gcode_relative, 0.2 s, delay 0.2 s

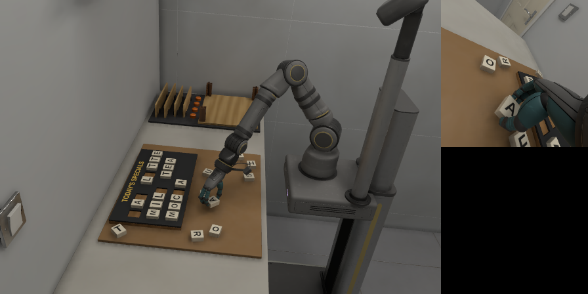R 450 207 50, 0 0 -100, 71 71 0, 35, tips 13 14 104, 17 61 105, 3 61 105. Base. Camera 394 1312 939, 3 -86 -52, -100 -7 6

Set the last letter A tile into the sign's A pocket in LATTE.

G91 G1 X44.3 Y-25.7 Z8.9 A0.0 B-0.1 C-7.4 S19.1
